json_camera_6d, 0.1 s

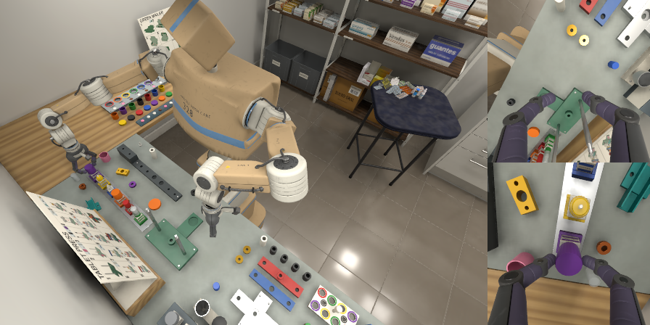R -748 24 1185, -4 60 80, -50 68 -53, 35, tips 0 -26 146, 0 26 146. L -103 223 880, -4 60 80, -2 80 -60, 37, tips 0 27 146, 0 -27 147. Base. Camera 1081, 4 -60 -80
{"right": {"position": [-0.748, 0.024, 1.185], "rotation": [0.863, 0.424, -0.276, -0.504, 0.681, -0.531], "gripper": 0.035, "thumb": [0.000, -0.026, 0.146], "index": [0.000, 0.026, 0.146]}, "left": {"position": [-0.103, 0.223, 0.880], "rotation": [0.999, 0.036, 0.021, -0.016, 0.801, -0.598], "gripper": 0.037, "thumb": [0.000, 0.027, 0.146], "index": [0.000, -0.027, 0.147]}, "base": [0.000, 0.000, 0.000]}

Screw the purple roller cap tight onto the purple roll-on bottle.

{"right": {"position": [-0.743, 0.005, 1.163], "rotation": [0.862, 0.427, -0.271, -0.504, 0.678, -0.535], "gripper": 0.044, "thumb": [0.000, -0.031, 0.146], "index": [0.000, 0.030, 0.146]}, "left": {"position": [-0.103, 0.289, 0.891], "rotation": [0.962, -0.193, 0.195, 0.272, 0.774, -0.572], "gripper": 0.037, "thumb": [0.000, 0.027, 0.146], "index": [0.000, -0.027, 0.147]}, "base": [0.000, 0.000, 0.000]}
